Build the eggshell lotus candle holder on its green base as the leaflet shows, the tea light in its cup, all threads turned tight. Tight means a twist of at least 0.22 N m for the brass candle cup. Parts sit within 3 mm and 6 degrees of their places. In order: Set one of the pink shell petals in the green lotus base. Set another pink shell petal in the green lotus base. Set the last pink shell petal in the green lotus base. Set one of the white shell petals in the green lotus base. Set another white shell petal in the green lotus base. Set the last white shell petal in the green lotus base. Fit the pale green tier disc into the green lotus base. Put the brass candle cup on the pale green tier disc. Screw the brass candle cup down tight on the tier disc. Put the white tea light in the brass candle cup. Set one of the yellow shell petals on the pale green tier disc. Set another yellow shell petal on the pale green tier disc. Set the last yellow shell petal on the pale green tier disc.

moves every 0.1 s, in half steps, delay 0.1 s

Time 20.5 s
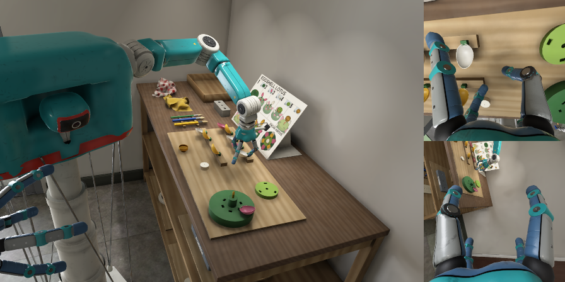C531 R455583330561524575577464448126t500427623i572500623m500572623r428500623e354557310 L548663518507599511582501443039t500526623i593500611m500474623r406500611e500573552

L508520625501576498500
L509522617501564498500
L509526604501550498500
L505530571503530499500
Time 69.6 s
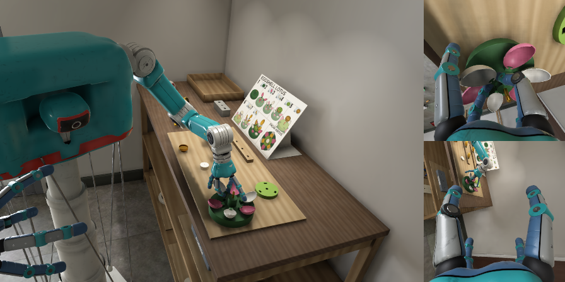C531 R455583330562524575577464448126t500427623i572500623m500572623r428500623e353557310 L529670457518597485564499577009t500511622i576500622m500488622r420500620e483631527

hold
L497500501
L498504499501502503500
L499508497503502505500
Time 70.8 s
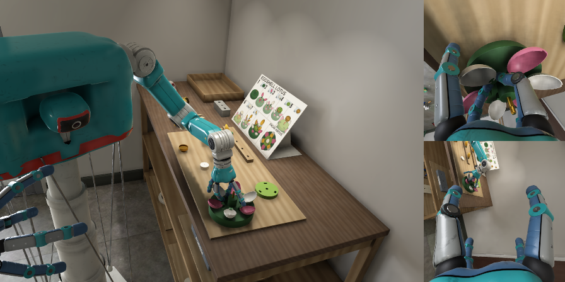C531 R455583330562524575577464448126t500427623i572500623m500572623r428500623e353557310 L529675457516598486565500576009t500510622i576500622m500488622r420500620e483632526

L497504503
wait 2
Lt500490494m500515491
Lt500499499m500502499
Lt500501500m500499500
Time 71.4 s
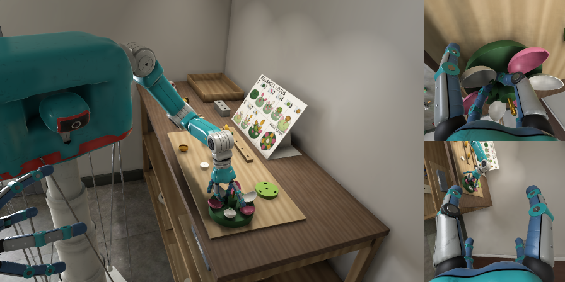C531 R455583330562524575577464448126t500427623i572500623m500572623r428500623e353557310 L529675457516598486565500576010t500511622i576500622m500488622r420500620e482632526

Lt500502500m500498500
L499502504t500503500m500496500
L499498504t500508500i505500498m500492500r496500498
L501480503t500515501i512500493m500485501r491500494
L509460505502506501500t500511501i512500493m500483501r491500494
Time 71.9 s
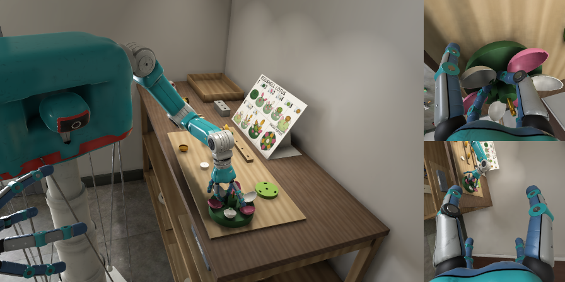C531 R455583330562524575577464448126t500427623i572500623m500572623r428500623e353557310 L529675457516598486565500576016t500515622i577500622m500486622r419500620e483632526

L541450522503526503500t500508501i510500493m500490501r493500495
L576454543508548507500t500503500i510500493m500498500r492500493
L597470556512568508500t500501500i508500493m500502500r493500494
L606486561514582509500t500499500i506500495r494500495e571432501
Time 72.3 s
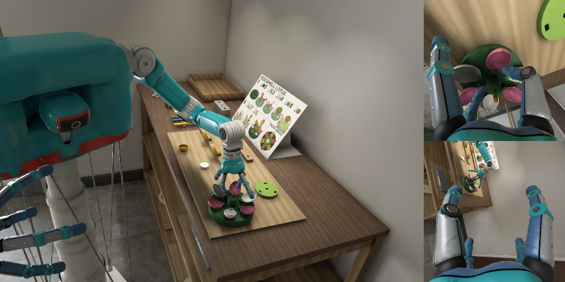C531 R455583330562524575577464448126t500427623i572500623m500572623r428500623e353557310 L538667462511599487579499562042t500527623i590500614m500472623r410500614e492624529

L607498564515586505500e564440486
L603508562516584503500e558448473
L589524555515568501500e543466466
L567538544511548499500
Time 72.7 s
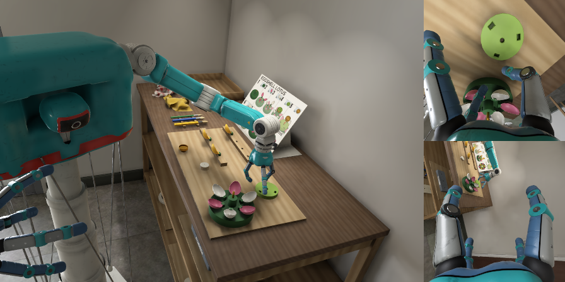C531 R455583330562524575577464448126t500427623i572500623m500572623r428500623e353557310 L561666476500600496600500504039t500526623i596500609m500474623r404500609e506610526

L535542527505524497500
L509538510501508498500
L499522502
hold
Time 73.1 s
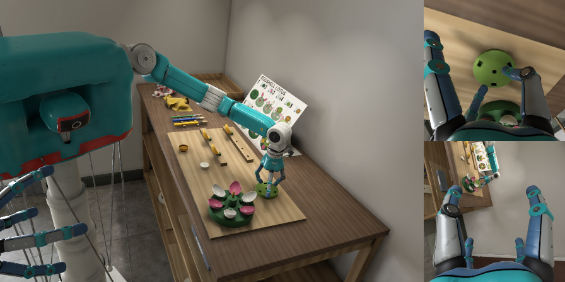C531 R455583330562524575577464448126t500427623i572500623m500572623r428500623e353557310 L571675482499600500598501481039t500526623i596500609m500474623r404500609e510609520

hold
hold
L499498502
hold
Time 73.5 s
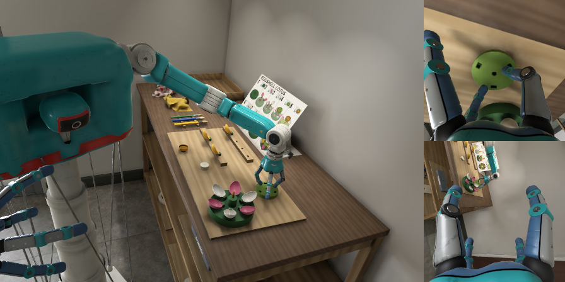C531 R455583330562524575577464448126t500427623i572500623m500572623r428500623e353557310 L571676482500600500598500481039t500526623i596500609m500474623r404500609e510610520

hold
L497498501
hold
Lt500507502i497500502m500493502r503500502
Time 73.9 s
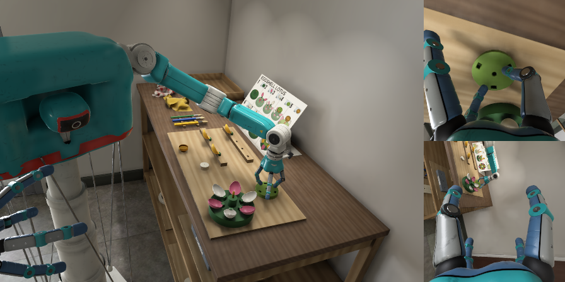C531 R455583330562524575577464448126t500427623i572500623m500572623r428500623e353557310 L571676482500600500598500481039t500526623i596500609m500474623r404500609e510610520

Lt500521504i490500508m500478505r510500508
Lt500535503i482500512m500463503r518500512
Lt500535499i480500512m500462498r520500512
Lt500527495m500473495
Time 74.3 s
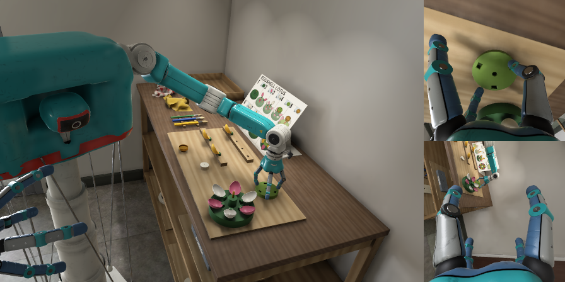C531 R455583330562524575577464448126t500427623i572500623m500572623r428500623e353557310 L571676482500600500598500481079t500546628i588500615m500454628r412500615e510610520

hold
hold
hold
L500504500t500495500i495500500m500504500r505500500
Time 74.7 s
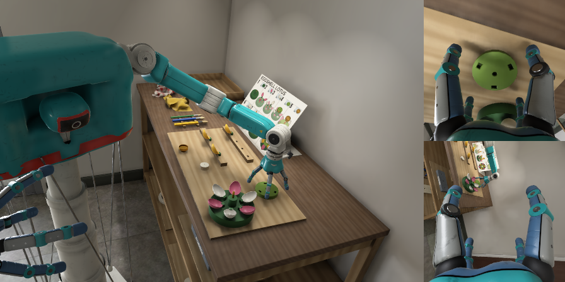C531 R455583330562524575577464448126t500427623i572500623m500572623r428500623e353557310 L571676482500600500598500481126t500573623i573500623m500428623r426500623e510610520

L500512500t500493500i495500500m500505500r506500500
L497514501i495500500m500505500r505500500
L497512501t500496500i496500500m500504500r505500500
L497512501t500497500i496500500m500504500r505500500
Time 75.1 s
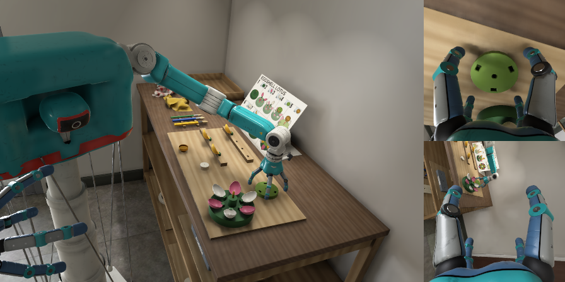C531 R455583330562524575577464448126t500427623i572500623m500572623r428500623e353557310 L571679482500600500598500481121t500567623i568500623m500433623r433500623e510611519

L500510500i496500500m500504500r504500500
L500510500t500497500i496500500m500504500r504500500
L499508502i496500500m500504500r504500500
L499506502t500497500i496500500m500504500r504500500
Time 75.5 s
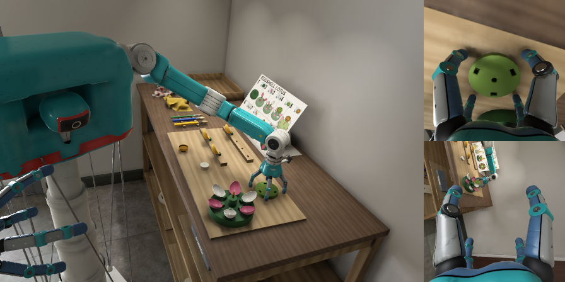C531 R455583330562524575577464448126t500427623i572500623m500572623r428500623e353557310 L571682482500600500598500481112t500563623i563500624m500438624r438500623e510612517

L497504501t500497500i496500500m500504500r504500500
Lt500497500i496500500m500504500r504500500
Lt500497500i496500500m500504500r504500500
Lt500497500i496500500m500504500r505500500
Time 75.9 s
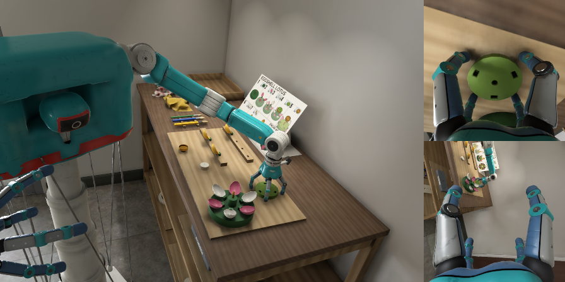C531 R455583330562524575577464448126t500427623i572500623m500572623r428500623e353557310 L571683482500600500598500481104t500559623i558500623m500442623r443500623e509612517

Lt500497500i496500500m500504500r505500500
Lt500496500i496500500m500504500r505500500
Lt500496500i496500500m500504500r505500500
Lt500496500i496500500m500504500r505500500
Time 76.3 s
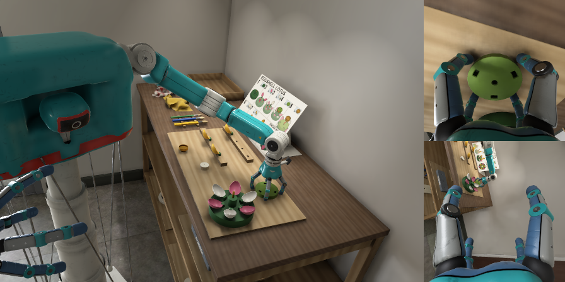C531 R455583330562524575577464448126t500427623i572500623m500572623r428500623e353557310 L571683482500600500598500481094t500555623i553500623m500447623r449500623e509612517

Lt500497500i496500500m500505500r505500500
Lt500497500i495500500m500505500r499500500
Lt500496500i501500500m500505500r499500500
L500492500t500497500i495500500m500505500r506500500
L500470500t500490500i484500499m500515499r517500499
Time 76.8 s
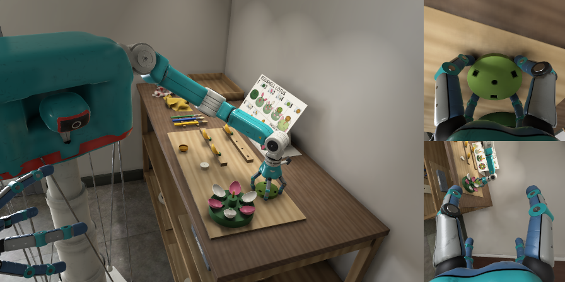C531 R455583330562524575577464448126t500427623i572500623m500572623r428500623e353557310 L571683482500600500598500481087t500551623i551500623m500451623r450500623e509612517

L495442496500498500500t500483499i473500496m500526496r527500496
L477416482500494500500t500481498i471500495m500528495r528500495
L457406464500484500500e495488528
L434424444500458500500
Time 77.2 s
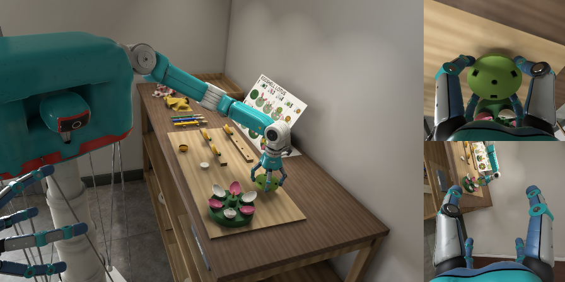C531 R455583330562524575577464448126t500427623i572500623m500572623r428500623e353557310 L568669479500600500599500485084t500550623i549500623m500453623r452500623e510609522

L413448426499434502500
L405462419499424502500
L407468420500422500500
L417474428500434500500e497522472
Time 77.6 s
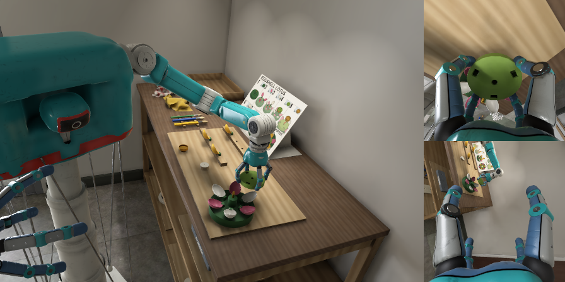C531 R455583330562524575577464448126t500427623i572500623m500572623r428500623e353557310 L549659463500600500594500533084t500550623i549500623m500453623r452500623e507613522

L430482438499452502500e511498480
L454500461499474502500e513488492
L475514481499490502500e509488499
L489512494e504494501
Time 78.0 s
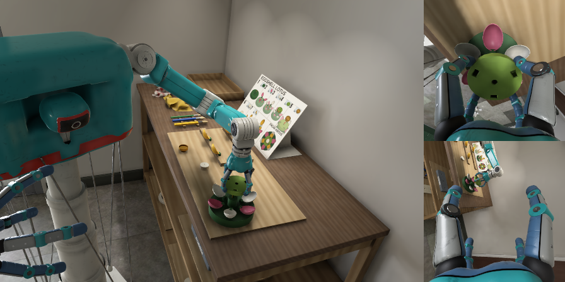C531 R455583330562524575577464448126t500427623i572500623m500572623r428500623e353557310 L536657452500600500580500560084t500550623i549500623m500453623r452500623e508614518

Le502498501
hold
L500498500
hold
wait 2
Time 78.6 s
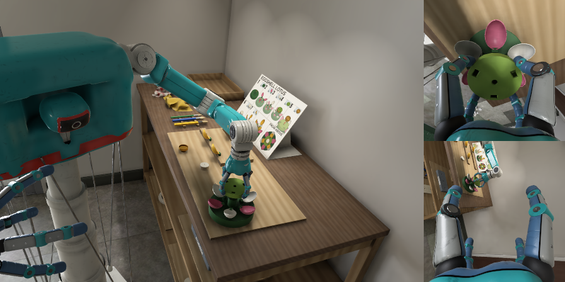C531 R455583330562524575577464448126t500427623i572500623m500572623r428500623e353557310 L535659451499600500580500560084t500550623i549500623m500453623r452500623e508614518

L497500501
L499504502499498497500
L499508504m501527495
L499508502498498499500m501527495
L497508501m501527495
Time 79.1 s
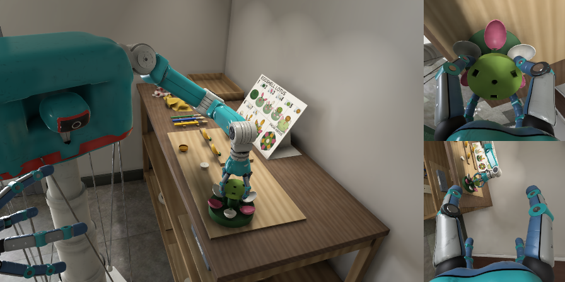C531 R455583330562524575577464448126t500427623i572500623m500572623r428500623e353557310 L535660451500600500580500561084t500550623i549500623m500453623r452500623e508614518

L497508501m501527495
L499510502m501527495
L500510500m502527495
L500508500m502527495
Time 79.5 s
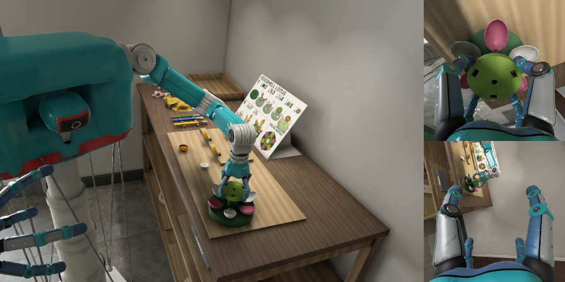C531 R455583330562524575577464448126t500427623i572500623m500572623r428500623e353557310 L535662451500600499579500561084t500550623i549500623m500453623r452500623e507615519

L499508502m502527495
L499510502m502527495
L499514502m502527495
L499518502m502527495
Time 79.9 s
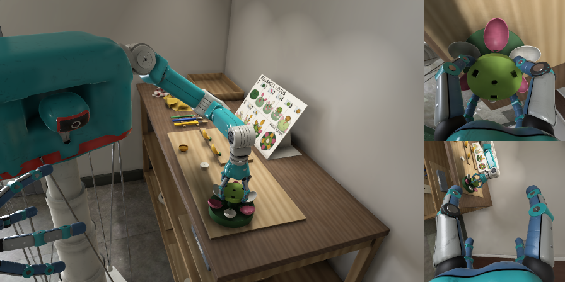C531 R455583330562524575577463448126t500427623i572500623m500572623r428500623e353557310 L535664451501600499579500561084t500550623i549500623m500453623r452500623e507615518

L499498502m502527495
hold
L502500501
hold
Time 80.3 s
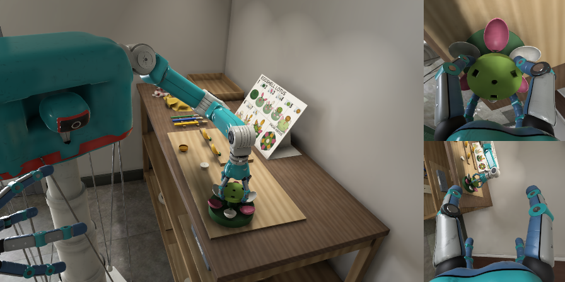C531 R455583330562524575577464448126t500427623i572500623m500572623r428500623e353557310 L535664451500600499579501561084t500550623i549500623m500453623r452500623e507615518

hold
hold
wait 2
L499498502
L499504502
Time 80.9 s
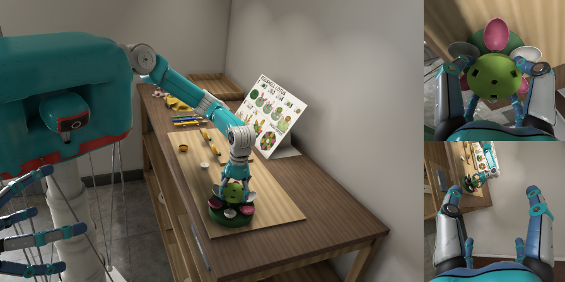C531 R455583330562524575577464448126t500427623i572500623m500572623r428500623e353557310 L535664451500600499579500561084t500550623i549500623m500453623r452500623e507615518

L499508502
L499508502
L499508502
L499508502
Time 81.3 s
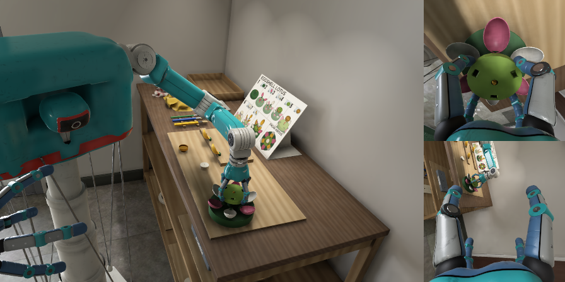C531 R455583330562524575577464448126t500427623i572500623m500572623r428500623e353557310 L535666451500600499579500561084t500550623i549500623m500453623r452500623e506616518

L499508502
L499508502
L499506502
hold
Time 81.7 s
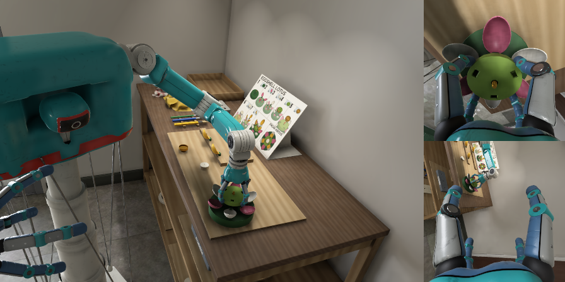C531 R455583330562524575577464448126t500427623i572500623m500572623r428500623e353557310 L535667451500600499579500561084t500550623i549500623m500453623r452500623e506617518

hold
L499498502
L499494502
hold
L499498502
L499502502
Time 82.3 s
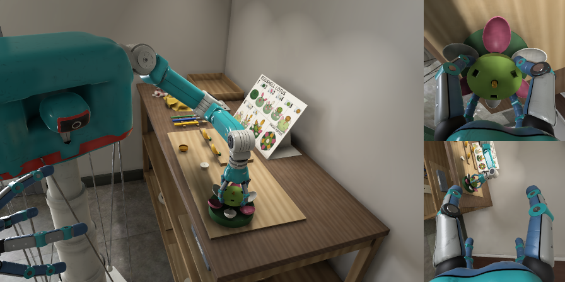C531 R455583330562524575577464448126t500427623i572500623m500572623r428500623e353557310 L535667451500600499579500561084t500550623i549500623m500453623r452500623e506616518

L499504502
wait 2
L499498502
L499494502
L500496500
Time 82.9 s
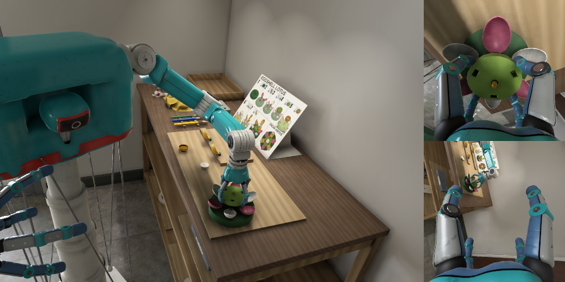C531 R455583330562524575577464448126t500427623i572500623m500572623r428500623e353557310 L535667451500600499579500561084t500550623i549500623m500453623r452500623e506616518

L500498500
L499502502
L499504502
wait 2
L499498502
L497494501
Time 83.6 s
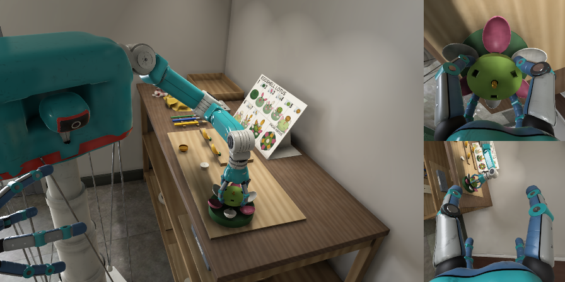C531 R455583330562524575577464448126t500427623i572500623m500572623r428500623e353557310 L535667451500600499579500561084t500550623i549500623m500453623r452500623e506616518

hold
L500498500
L500502500
L498504499
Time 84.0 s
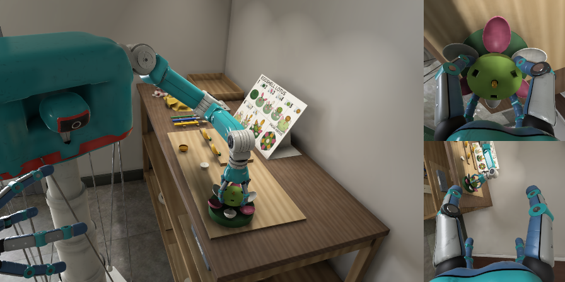C531 R455583330562524575577464448126t500427623i572500623m500572623r428500623e353557310 L535667451500600499579500561084t500550623i549500623m500453623r452500623e506616518

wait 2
L497498501
L497494501
hold
L500498500
L500502500
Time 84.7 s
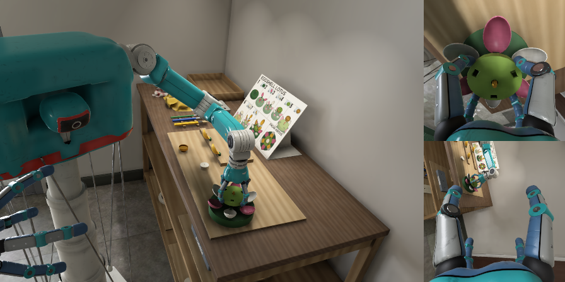C531 R455583330562524575577464448126t500427623i572500623m500572623r428500623e353557310 L535667451500600499579500561084t500550623i549500623m500453623r452500623e506616518

L499504502
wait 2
L499504502t500491500i486500499m500514499r514500499
L499506502t500501500i500500501m500501500r500500501
L497504501t500502500i501500500m500499500r499500500
Lt500502500i502500500m500498500r498500500
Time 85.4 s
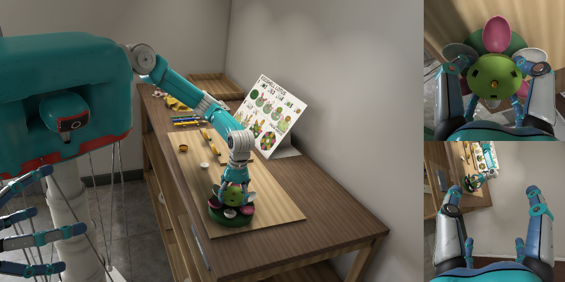C531 R455583330562524575577464448126t500427623i572500623m500572623r428500623e353557310 L535667451500600499579500561085t500551623i550500623m500452623r452500623e506616518

L499500502t500503500i503500500m500497500r497500500
L499492502t500507500i508500500m500491500r492500500
L499474504t500506500i506500500
L499456515500502500500t500503500
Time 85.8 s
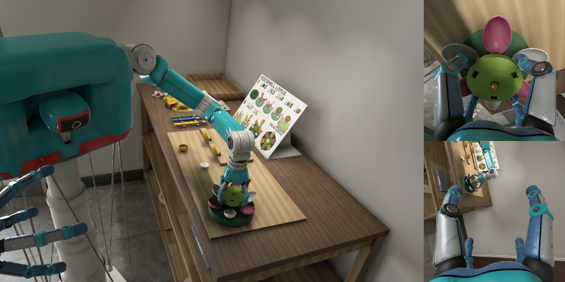C531 R455583330562524575577464448126t500427623i572500623m500572623r428500623e353557310 L535668451500600499579500561094t500555623i554500623m500448623r447500624e506617518

L498450556500506500500
L495454602500512500500
L489470632500518500500e459446615
L482488640500522500500e442442615
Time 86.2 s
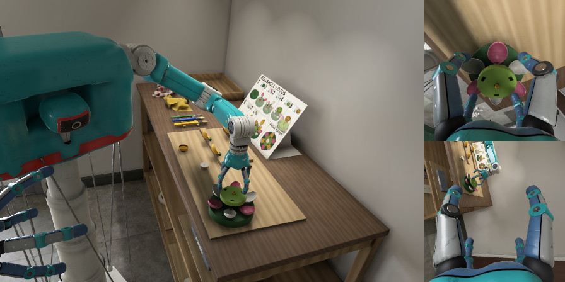C531 R455583329561524575577464448126t500427623i572500623m500572623r428500623e353557310 L535658463500600499582500557102t500558623i558500623m500442623r442500624e505609530

L475498637500526500500
L468500633502528501500
L456502629502530501500
L444502622502530501500e405444575
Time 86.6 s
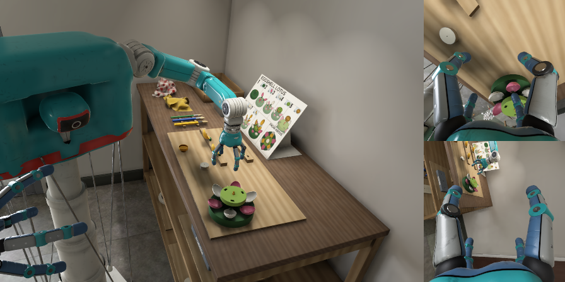C531 R455583330561524575577464448126t500427623i572500623m500572623r428500623e354557310 L530657493500600499591500541103t500558623i558500623m500442623r442500624e490595554

L430502614502530501500e394456563
L419504608502530501500e380466554
L407504601502530501500e356496540
L395504598502528501500e329524520
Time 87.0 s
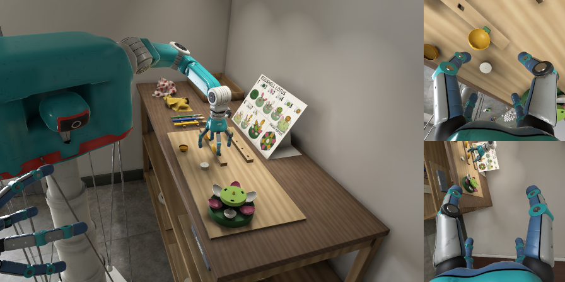C531 R455583330561524575577464448126t500427623i572500623m500572623r428500623e354557310 L515658518500600499598500518103t500558623i558500623m500442623r442500624e467584569

L389512591502524501500e317542493
L390526583502520501500e320552464
L411548563502514501500e358564446
L438566540502508501500e403570438
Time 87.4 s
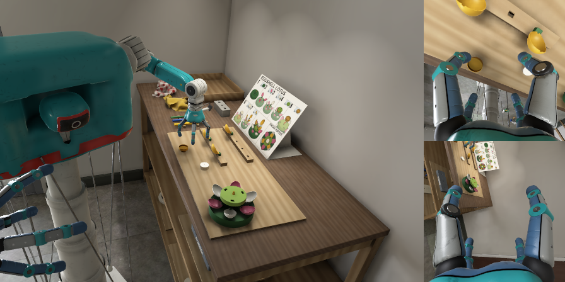C531 R455583330561524575577463448126t500427623i572500623m500572623r428500623e354557310 L492661539500600500600500500103t500558623i558500623m500442623r442500624e427592568

L466562520e448564447
L487546506e480554459
L498524499e493538472
L500506500e497520484
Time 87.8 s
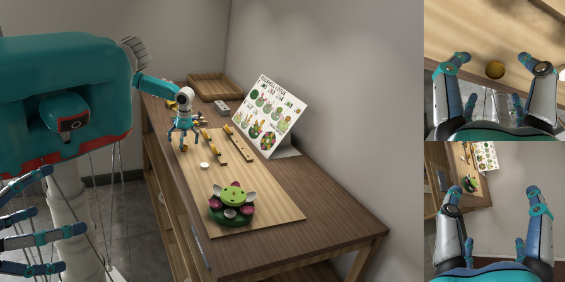C531 R455583330562524575577464448126t500427623i572500623m500572623r428500623e353557310 L483674544500600500600500496103t500558623i558500623m500442623r442500624e413606557

Le501510492
hold
L501498498
hold
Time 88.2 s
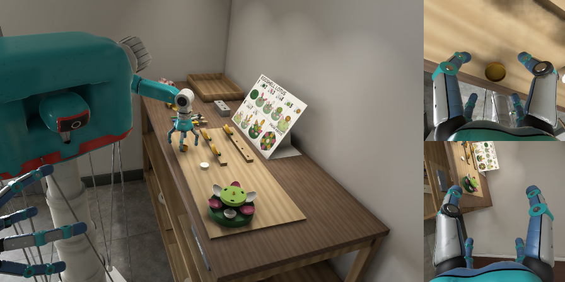C531 R455583330562524575577464448126t500427623i572500623m500572623r428500623e353557310 L483675544500600500600500496103t500558623i558500623m500442623r442500624e412609554

hold
hold
hold
L502502501t500495500i496500500m500504500r503500500
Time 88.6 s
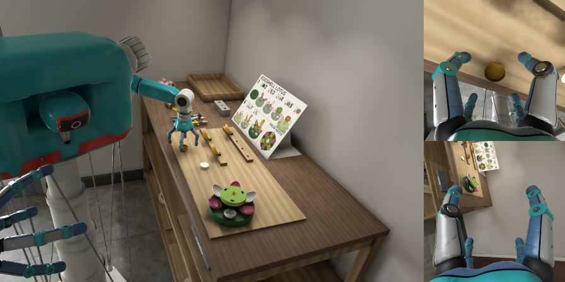C531 R455583330562524575577464448126t500427623i572500623m500572623r428500623e353557310 L483675544500600500600500496103t500558623i558500623m500442623r442500624e413609554

L504506501t500494500i495500500r504500500
L504506501m500505500
L499506502i495500500m500505500r504500500
L499506502i495500500m500505500r504500500
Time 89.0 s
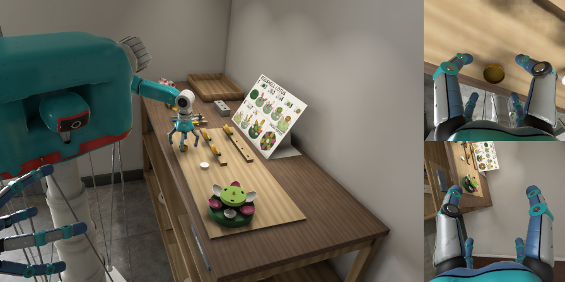C531 R455583330562524575577464448126t500427623i572500623m500572623r428500623e353557310 L484677544500600500600500496094t500553623i554500623m500446623r445500624e413609554

L499506502t500499500i495500500m500505500r504500500
L500506500t500498500i495500500m500505500r504500500
L498506499t500497500i495500500m500505500r504500500
L498504499t500497500i495500500m500505500r504500500
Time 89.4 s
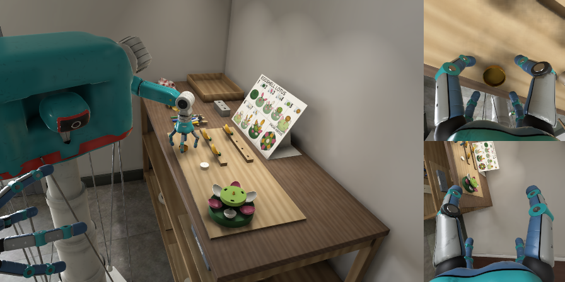C531 R455583330562524575577464448126t500427623i572500623m500572623r428500623e353557310 L484678544500600500600500496087t500551623i548500623m500451623r450500623e413610554

L500504500t500497500i495500500m500505500r504500500
L500504500t500497500i495500500m500505500r505500500
L500504500t500496500i495500500m500505500r505500500
L499502502t500495500i495500500m500505500r505500500
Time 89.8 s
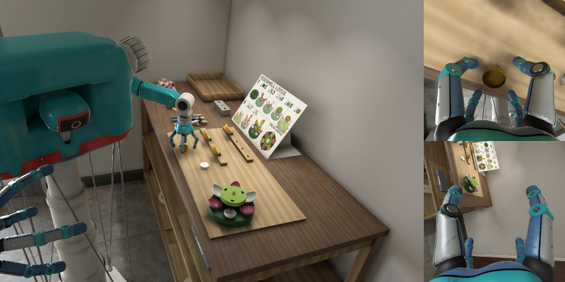C531 R455583330562524575577464448126t500427623i572500623m500572623r428500623e353557310 L484680544500600500600500496077t500548623i543500623m500457623r454500623e413611553

L499502502t500495500i495500500m500505500r505500500
L500502500t500495500i495500500m500505500r505500500
Lt500495500i495500500m500505500r505500500
L500500500t500495500i495500500m500505500r505500500
